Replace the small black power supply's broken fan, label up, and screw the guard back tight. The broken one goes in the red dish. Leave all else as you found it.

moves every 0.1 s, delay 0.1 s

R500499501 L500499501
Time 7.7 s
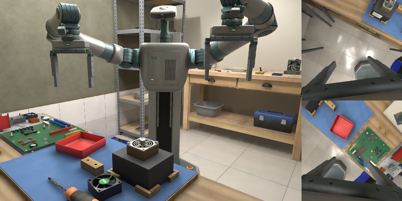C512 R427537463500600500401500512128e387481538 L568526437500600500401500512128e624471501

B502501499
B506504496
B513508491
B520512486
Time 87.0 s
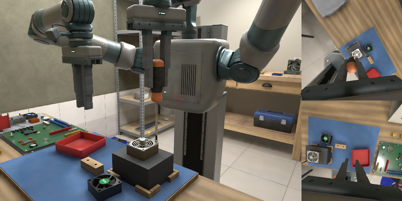C512 R453543407500600500423500564025e400481472 L506522380500600500414500448029e589437378

R501499501 L503483499500482501500
R503500499499499500500 L506481495500493500500
R514501492500493500500 L517484483500503500500
R529502483500486500500e517498472 L528489470499509500500
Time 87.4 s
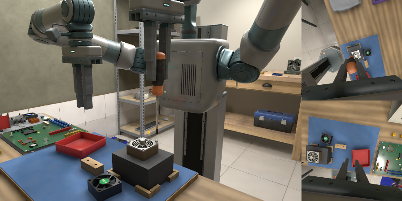C512 R454543406500600500423500563025e401481471 L507516379500600500425500433029e593437378

R544503474500479500500 L538494460500511500500
R553504468500474500500 L542497457500512500500
R556505466500472500500 L542497457500512500500e535521488
R556505466499471500500 L540497458499512499500e532519490
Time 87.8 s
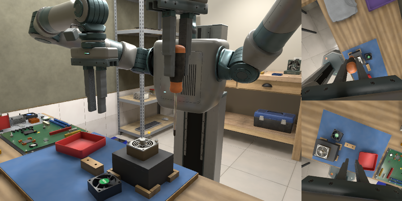C512 R469544397500600500409500541025e412481455 L520514365499600501417500444029e607445373

R556504467499471500500 L539496459499512499500e530519492
R555505468499472500500 L538496461499512499500e527520492
R549510472499475500500 L531497468500509500500e520517494
R539515477499480500500 L522498477500506500500
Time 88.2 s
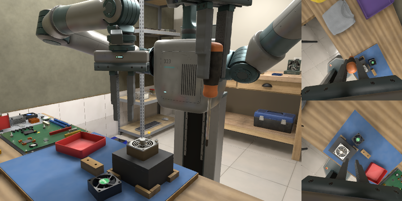C512 R490546384500600501400500506025e428484438 L534513350500600500410500457029e618451370

R523516487499488499500 L511498489499504499500
R509513495 L504498497499502499500
R501508501
hold
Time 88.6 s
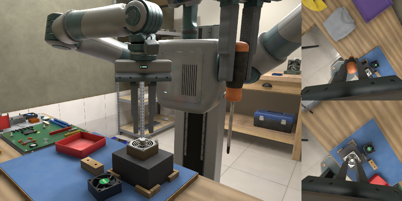C512 R498552379500600500400500491025e432487434 L539513345500600500408500461029e620453370

hold
hold
hold
L499498502
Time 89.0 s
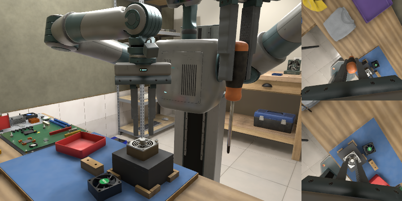C512 R498552379500600500400500492025e432488434 L539513345500600500408500461029e620453370

hold
R499499502 L498498502
R498499502 L498498502
hold
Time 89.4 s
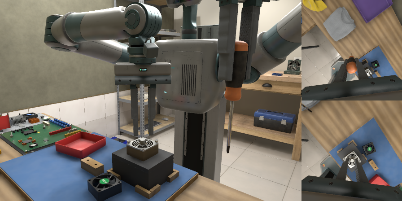C512 R498552379500600500400500492025e432488434 L538513345500600500408500461029e619453370

hold
hold
R500505502
R500511502
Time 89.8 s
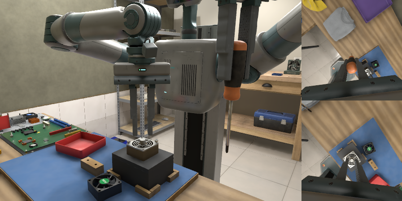C512 R497553379500600500400500492025e432488434 L538513345500600500408500461029e619453370

R499514501
R499513501
R500510502
R500507502
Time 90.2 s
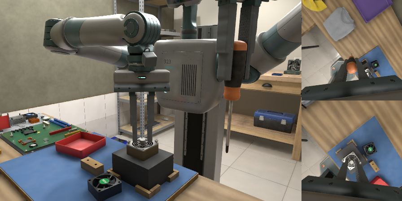C512 R497558379500600500400500492025e431491434 L538513345500600500408500461029e619453370

hold
hold
hold
R500500501500500500475
hold
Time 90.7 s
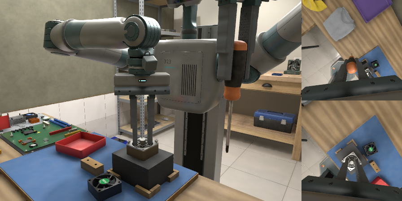C512 R497559380500600500400500492023e431491434 L538513345500600500408500461029e619453370

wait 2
R500498501
R500496501
R500493501
R500491502
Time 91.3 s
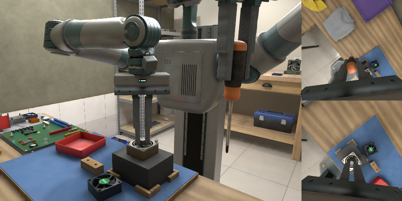C512 R497558379500600500400500492012e431491434 L538513345500600500408500461029e619453370

R500491502
hold
hold
hold
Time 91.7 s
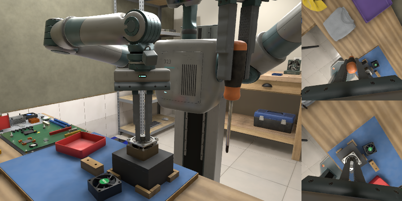C512 R497556379500600500400500492012e432490434 L538513345500600500408500461029e619453370

R500493501
R500486502e502491501
R500478502e504486501
R497474500
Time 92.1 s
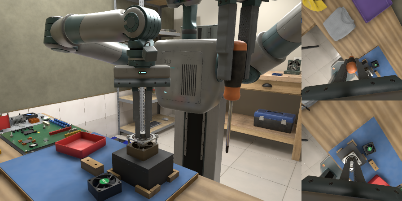C512 R497552380500600500400500492012e432487434 L538513345500600500408500461029e619453370

R485477490500503500500
R469485480500507500500
R455494470500511500500
R450503467500512500500
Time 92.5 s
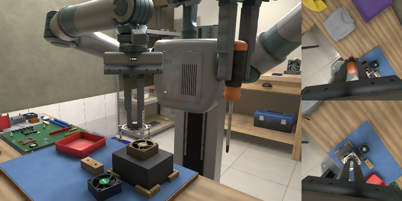C512 R488546373501600500400501499012e431485436 L538513345500600500408500461029e619453370

R457517471499511501500
R468530479499508501500
R482538489
R491538496
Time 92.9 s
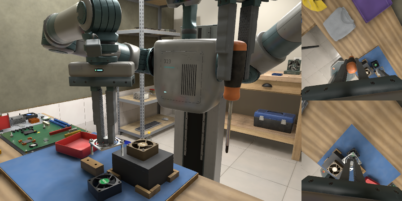C512 R476555364500600501400500510012e429492435 L538513345500600500408500461029e619453370

R498531500
R500522502e499512498
R500513501e500506499
R500508501
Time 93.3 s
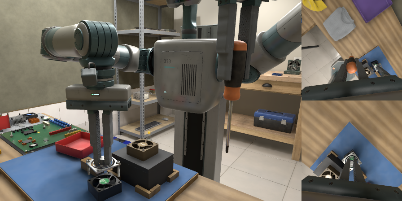C512 R475565364500600500400500510012e428496435 L538513345500600500408500461029e620452370

hold
hold
R500500502
hold
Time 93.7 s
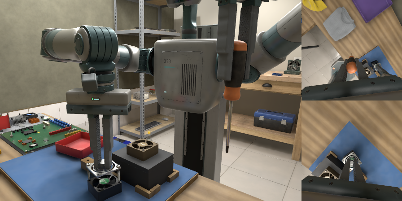C512 R475566364500600500400500510012e428497435 L538513345500600500408500461029e619452370

R500499502
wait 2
R500500501
R500501501
R500503501
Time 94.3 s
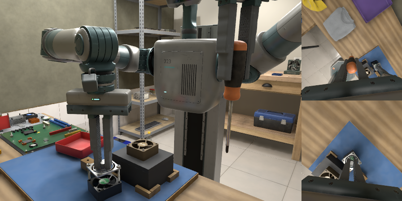C512 R475566364500600500400500510012e428497435 L538513345500600500408500461029e619452370

R500503502
R500504502
R500504502
R500505501
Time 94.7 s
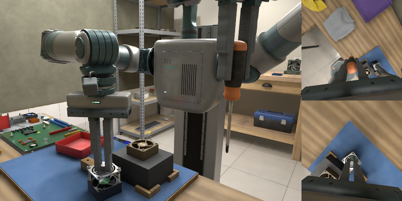C512 R475568364500600500400500510012e428498435 L538513345500600500408500461029e619452370

R500504501
hold
hold
hold
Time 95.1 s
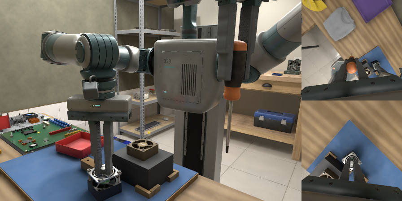C512 R475569364500600500400500510012e428499434 L538513345500600500408500461029e619452370

R499501502
R499504502
R499507501
R500508501
R500508501
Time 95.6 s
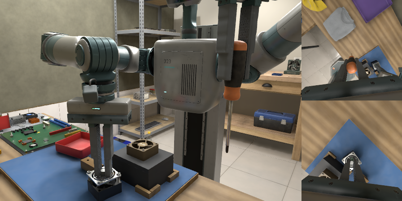C512 R475572364500600500400500510012e427500434 L538513345500600500408500461029e619452370

R500508501
R500506501
R500504502
hold
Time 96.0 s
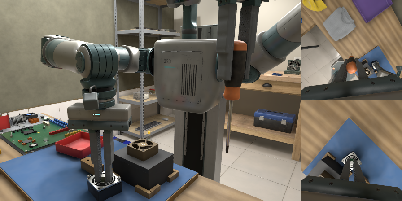C512 R475574364500600500400500510012e427502434 L538513345500600500408500461029e619452370

hold
hold
R500499501500500500512
hold
hold
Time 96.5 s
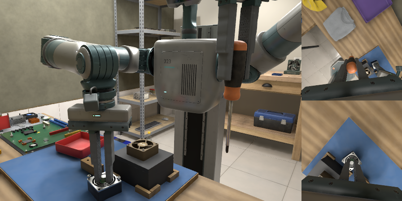C512 R475575364500600500400500510024e427502434 L538513345500600500408500461029e619452370

hold
R500494501
R500484501
R500469501
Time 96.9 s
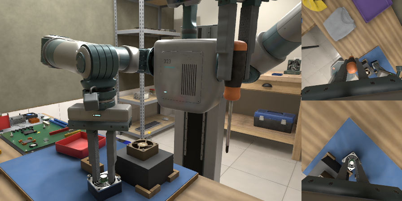C512 R475573364500600500400500510024e427501434 L538513345500600500408500461029e619453370

R500454502
R505447506500504500500
R515447512500512500500
R528459521500522500500
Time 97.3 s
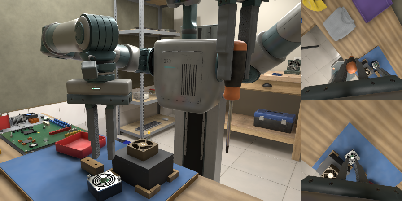C512 R477556365500600500401500515024e429491435 L538513345500600500408500461029e619452370

R541477530500532500500e509475501
R546494535500536500500
R544505534500535500500
R534511526501527499500
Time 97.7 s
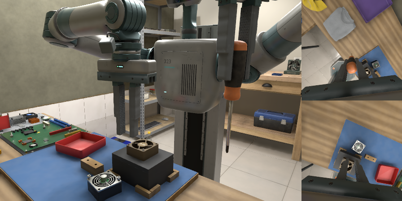C512 R492551376499600499415500553024e432483436 L538513345500600500408500461029e619453370

R519513515501515499500
R507511507501506499500 L499499502
hold
hold
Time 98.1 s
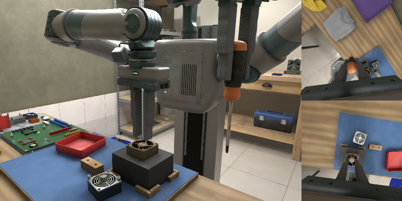C512 R497555380500600500423500564024e433484435 L538513345500600500408500461029e619453370

L500498502
hold
hold
R499499501500500500540
R499499501500500500540
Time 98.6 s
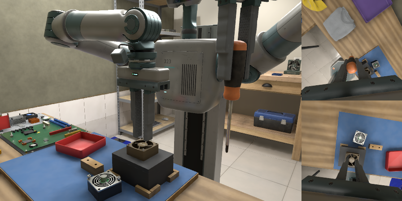C512 R497555380500600500423500564024e433484435 L538513345500600500408500461029e619452370

R500499501500500500540
R500499501499500500514
hold
hold
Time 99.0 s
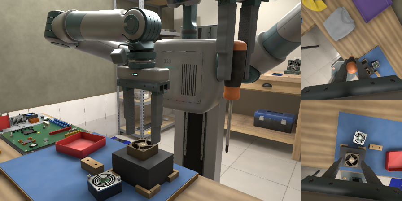C512 R497555379500600500423500564074e433484435 L538513345500600500408500461029e619452370

R500502502
R500509502
R500514501
R499516501
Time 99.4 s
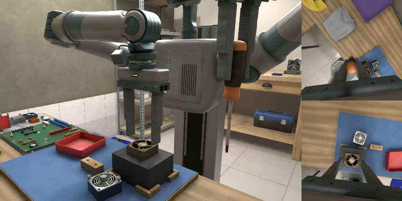C512 R497557379500600500423500564074e432486434 L538513345500600500408500461029e619452370

R500515501
R500515502
R500511502
R500506501
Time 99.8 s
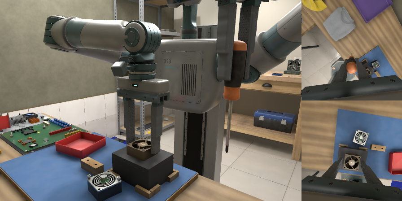C512 R497563379500600500423500564074e432489434 L538513345500600500408500461029e619452370

hold
hold
hold
R499499502500500500481
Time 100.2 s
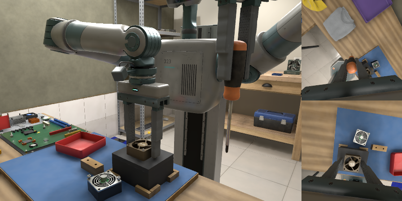C512 R497564379500600500423500564074e432490434 L538513345500600500408500461029e619452370

hold
hold
hold
R500496501500500500496
R500491501
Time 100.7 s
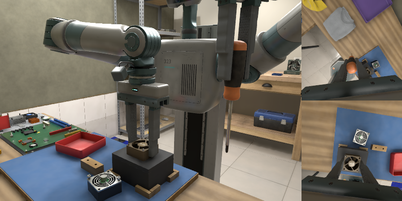C512 R497564379500600500423500564059e432490434 L538513345500600500408500461029e619452370

R500484501
R500479502
R498475503
R494472506
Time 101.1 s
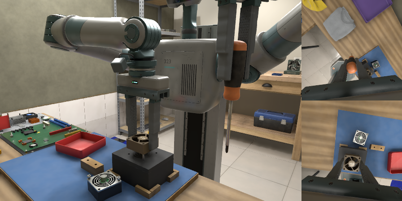C512 R497557379500600500423500564059e432486435 L538513345500600500408500461029e619452370

R484476514e487486514
R470484525e473489525
R457494534
R451499539
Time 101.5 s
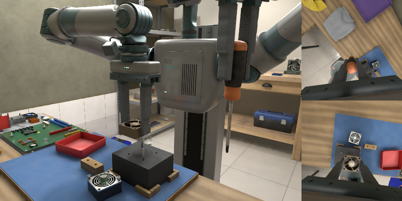C512 R488551386500600499423500564059e423482443 L538513345500600500408500461029e619453370

R450501540
R451501540
R451501540e462505546
R451500540e465504548
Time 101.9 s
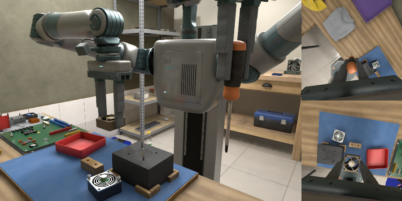C512 R470552400500600499423501564059e408484459 L538513345500600500408500461029e620453370

R451500540e467506550
R451501539e469508552
R453506537
R458513534
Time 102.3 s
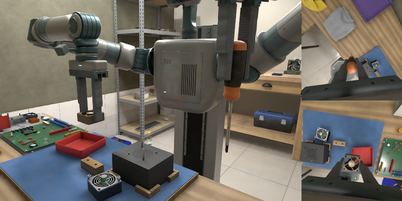C512 R452553414500600499423501564059e396486478 L538513345500600500408500461029e620453370

R469525526
R483537514
R494540505e495523501
R499533501e498517497
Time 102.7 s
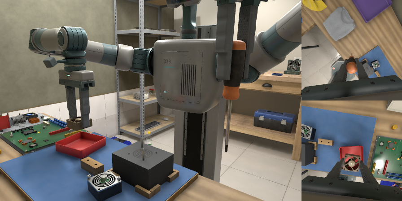C512 R444565420500600500423500564059e391494487 L538513345500600500408500461029e619453370

R501520501
R501509501
hold
R500500501
